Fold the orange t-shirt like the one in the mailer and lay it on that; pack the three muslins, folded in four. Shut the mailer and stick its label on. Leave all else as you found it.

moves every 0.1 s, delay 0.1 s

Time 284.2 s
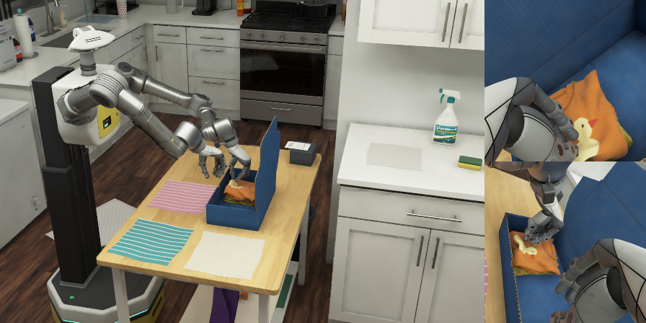C527 R468761731500600500583500555020t516532634i525569635m506569635r489569631e387656685 L491791778476597506406475525000t517458634i525443635m507441635r489444632e447742865

L499502501t501496500m500504500
L499504501500500501500t500499500m500499500
L499507501t500495499i500504499m500501500e501499496
L499509501501500502500t501492497i499506498m500502499
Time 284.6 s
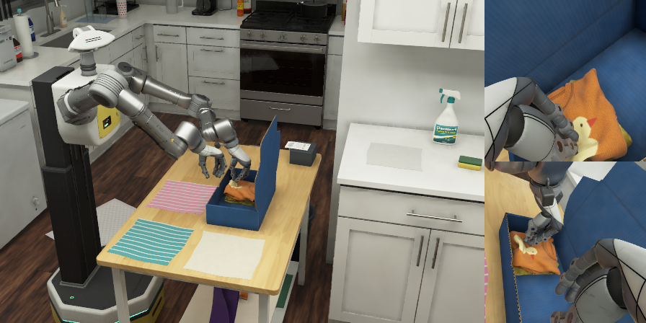C527 R468761731500600500584500555020t516532634i525569635m506569635r489569631e387657685 L491793778475597506407474525000t517456634i525444636m507442635r489444632e446742865

L499509502501500502500t501492497
L498510502500500503500t501493497
L498510501500500503500t500493498i499506498r500504500
L498509501501500503500t500493498
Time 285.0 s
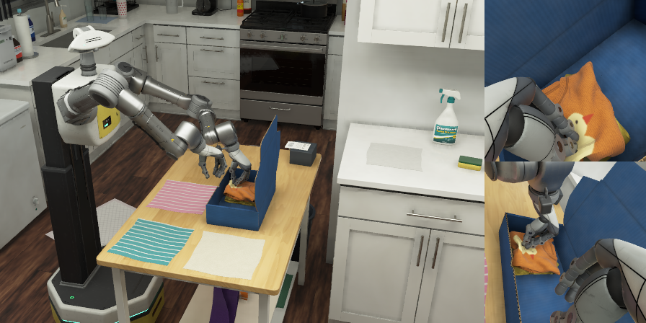C527 R468761731500600500584500555020t516532634i525569635m506569635r489569631e387656685 L491797778471595507408470524000t518455634i525445636m507444634r489445632e446743864

L497508501501500502500t500493498
L497507502500500502500t500493498
L495507502500500503500t500493498
L494506503501500503500t500493498
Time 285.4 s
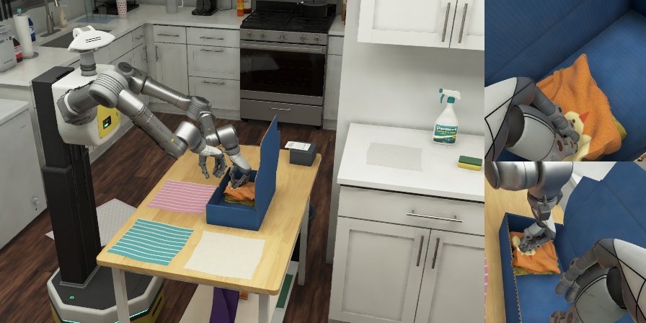C527 R468761731500600500584500555020t516532634i525569635m506569635r489569631e387656685 L490801778467594508409466524000t518455634i525445636m507444634r489448632e445744863

L492506503501500502500t500493498
L491505503501500502500t500493498
L491504503t501493497i498506498
L493504503500500502500t501492497m500502500
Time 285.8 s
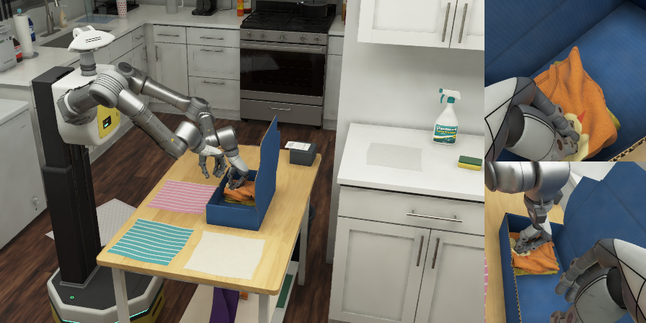C527 R468761731500600500583500555020t516532634i525569635m506569635r489569631e387656685 L487802779465593509410464524000t518455634i525446636m507445634r489448632e445745863

L495503503t501492497
Lt501492498
Lt501492497
Lt501492497
Lt501491497i499506498
Lt501491497
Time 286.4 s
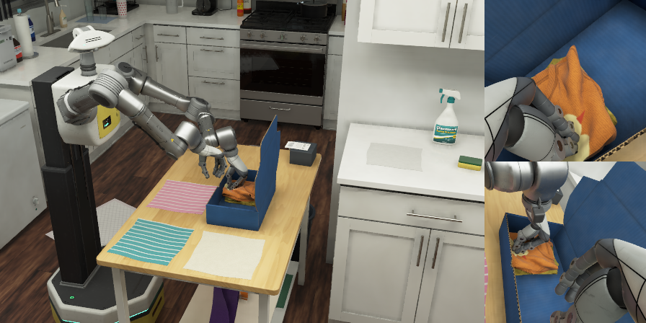C527 R468761731500600500584500555020t516532634i525569635m506569635r489569631e387657685 L486803779464593509410463524000t518456634i525446635m507446635r489449632e445746863

Lt501491497
L499498502500500499500t501491497
L499493501500500498500t501491497
L499487501499500497500t501491497
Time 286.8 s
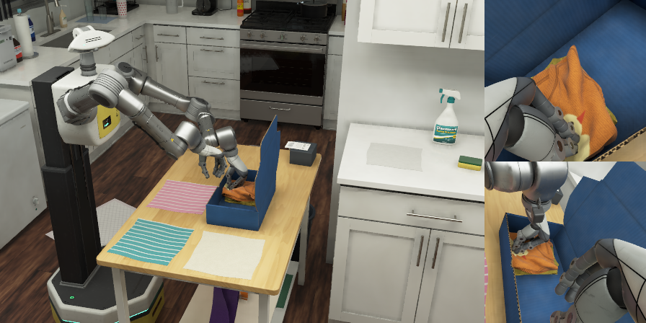C527 R468761731500600500583500555020t516532634i525569635m506569635r489569631e387657685 L486802779465593509410463524000t517456634i525447635m507446635r489449632e445746864

L500482501499500496500t501491497
L500478501499500495500t501491497
L500477501499500495500t501491497
L501478501499500495500t501491497
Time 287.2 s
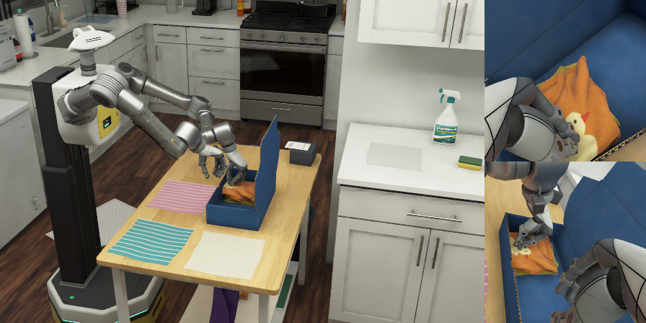C527 R468761731500600500583500555020t516532634i525569635m506569635r489569631e387656685 L486795779471595508408470524000t517456634i525447635m507446635r489449632e446743866

L501480501499500496500t501491497
L500483501499500497500t501491497
L500488501499500498500t501492498i499503499r500496500e503493501
L500493501t501492498
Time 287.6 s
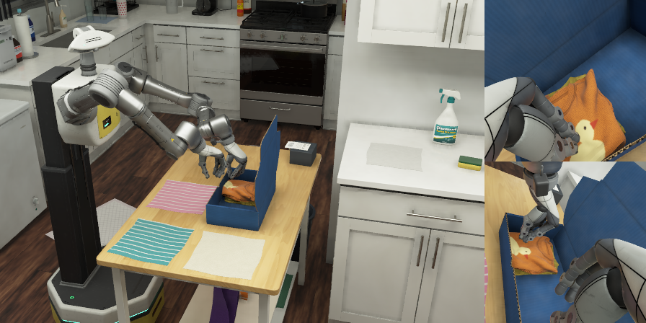C527 R468761731500600500584500555020t516532634i525569635m506569635r489569631e387657685 L487787779476597506406475524000t517456634i525447635m507446635r489448632e447740868

Lt501492498
L499499501t501494498i499503499
Li499502499
hold
Lt501494498i499503498
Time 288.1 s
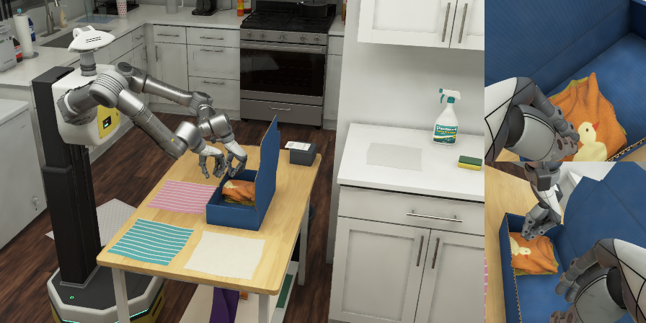C527 R468761731500600500583500555020t516532634i525569635m506569635r489569631e387657685 L487786779476597506406475525000t518455635i525446636m507446635r489445632e447740868

Lt501493498
Lt501493498
Lt501493498
Lt501494498i499501499
hold
Lt501493498
Lt501491498i500502499
Lt501491498
Lt501493498i500501499
Lt501496499i500499500
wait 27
L499504501
L499509502
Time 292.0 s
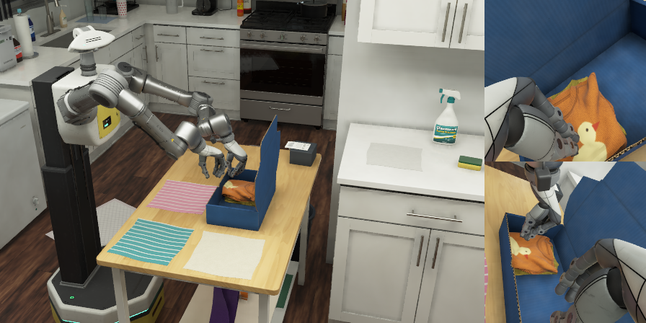C527 R468761731500600500583500555020t516532634i525569635m506569635r489569631e387657685 L487787779476597506406475525000t517457635i525447635m507446635r489445632e447740868

L499514502
L499517502
L499518501500500501500
L499518501
